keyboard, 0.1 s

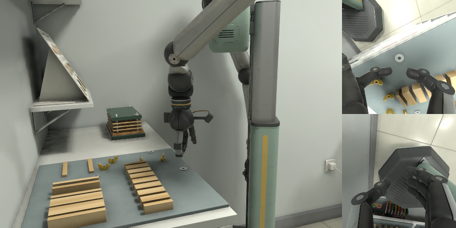R 423 724 1533, -2 100 1, 56 1 -83, 31, tips 0 -25 145, 23 23 146, 0 24 147, -23 23 146. L 25 315 889, 0 100 1, -23 1 -97, 25, tips 0 23 129, 23 -101 131, 0 -20 130, -23 -100 132. Base. Camera 1236, -1 21 98, 100 3 0

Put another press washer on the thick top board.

R> x1 L> f7 s1
